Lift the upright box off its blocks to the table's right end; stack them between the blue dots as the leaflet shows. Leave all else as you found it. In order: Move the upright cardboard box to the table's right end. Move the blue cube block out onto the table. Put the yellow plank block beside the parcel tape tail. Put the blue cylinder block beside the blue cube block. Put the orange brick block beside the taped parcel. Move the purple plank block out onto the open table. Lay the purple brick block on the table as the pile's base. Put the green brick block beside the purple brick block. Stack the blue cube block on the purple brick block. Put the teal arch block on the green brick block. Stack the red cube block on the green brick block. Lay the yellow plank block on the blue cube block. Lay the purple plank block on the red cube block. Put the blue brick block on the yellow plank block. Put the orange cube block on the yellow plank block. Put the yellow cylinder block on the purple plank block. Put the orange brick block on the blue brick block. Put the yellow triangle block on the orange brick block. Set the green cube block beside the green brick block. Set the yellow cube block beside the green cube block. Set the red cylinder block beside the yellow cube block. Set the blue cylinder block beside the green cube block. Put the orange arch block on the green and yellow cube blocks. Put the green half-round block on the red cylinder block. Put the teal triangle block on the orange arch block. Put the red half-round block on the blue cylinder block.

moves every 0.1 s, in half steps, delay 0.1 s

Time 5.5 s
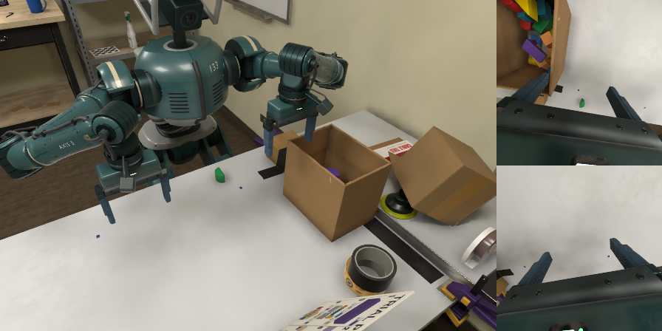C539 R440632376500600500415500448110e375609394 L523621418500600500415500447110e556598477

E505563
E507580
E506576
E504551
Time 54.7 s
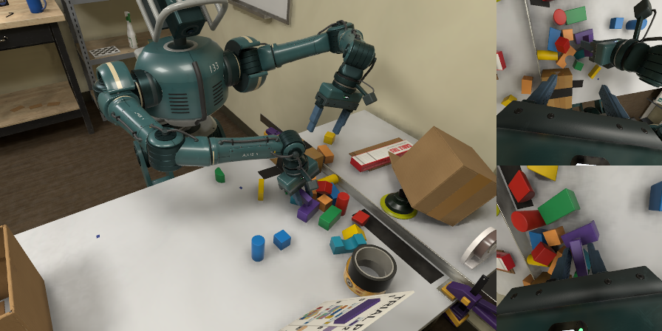C539 R539674427527596510423528443024e450615408 L550629447472595490411470465080e573589527

hold
hold
hold
R500490500
R499472502
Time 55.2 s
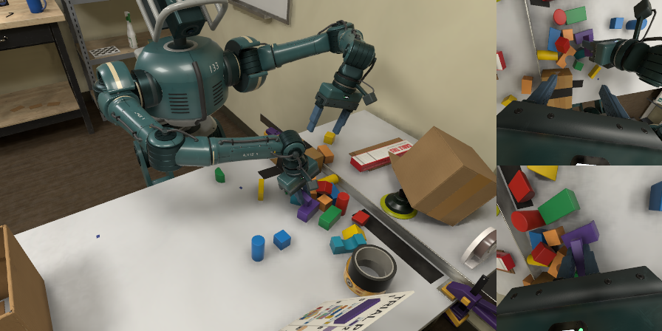C539 R539674427527596510423528443016e450615408 L550629447472595490411470465080e573589527

R492448494498508503500e496462495 Le500498500
R479430478495524507500e487442491
R457436453492536509500
R429462427492544512500
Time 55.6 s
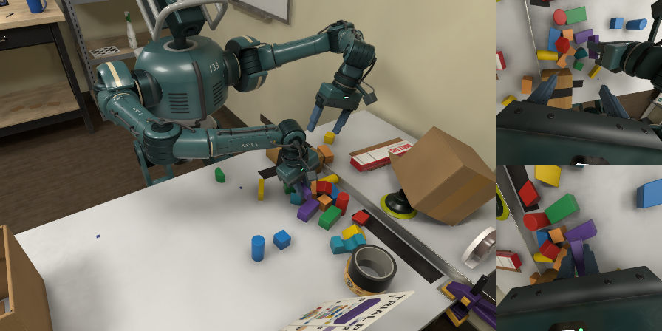C539 R537664425526596507418526448016e449608407 L550629447472595490411470465080e573589527

R410486409492546512500
R405498402492544512500
R405500402492542512500e429480465
R403500404492540512500e430480471
